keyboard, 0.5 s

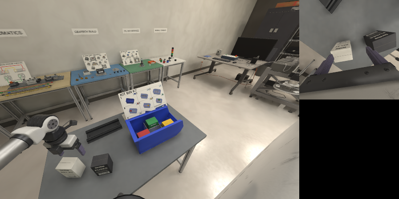R -392 515 249, 1 100 0, 100 -1 2, 100. Base. Head -28 36. Camera 685, 0 59 81, 100 0 0

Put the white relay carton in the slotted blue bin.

> a24 f4 s15 e1
